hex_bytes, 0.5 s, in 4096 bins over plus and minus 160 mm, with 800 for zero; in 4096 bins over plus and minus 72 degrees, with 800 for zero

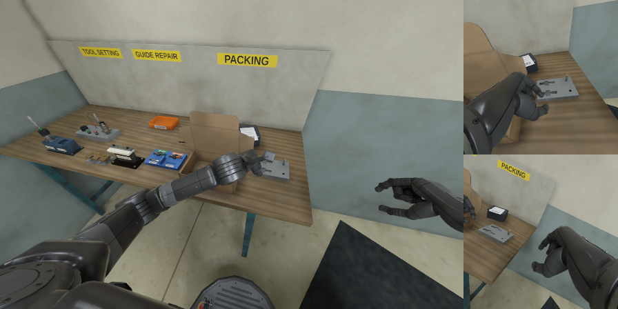R 387 358 211, -24 87 43, 15 -41 90, 19, tips 15 23 125, 15 70 126, 6 44 74, -10 40 66, -21 39 60. L 102 444 383, 50 86 11, 0 13 -99, 9, tips 15 -30 124, 15 -64 125, 7 -43 74, -10 -40 66, -21 -39 60. Base. Head 14 42. Camera 560, -1 69 72, 100 1 0

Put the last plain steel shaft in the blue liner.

800800800800800800CDA800800800800800800800800800800800800800800800A6A5FFBC97D993B757E71800800800800800800800800800800800800800800800800800800800800
